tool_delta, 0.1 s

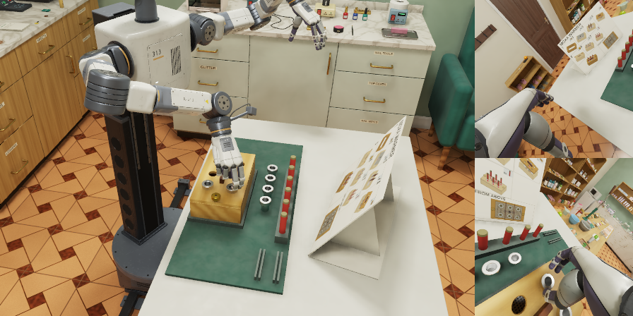R 2 825 1042, 2 100 1, 33 0 -95, 38, tips 15 20 124, 25 73 125, 6 73 125, -10 43 56, -22 41 51. L 254 617 1590, 0 100 0, -78 0 62, 96, tips 15 12 123, 21 -106 124, 4 -106 125, -13 -107 122, -28 -104 102. Base. Camera 1810, 1 58 81, 100 -2 0

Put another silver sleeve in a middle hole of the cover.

R533510499500499493508t500496500i499504500m500505500r500499504l500498506 L500500500 B500500500
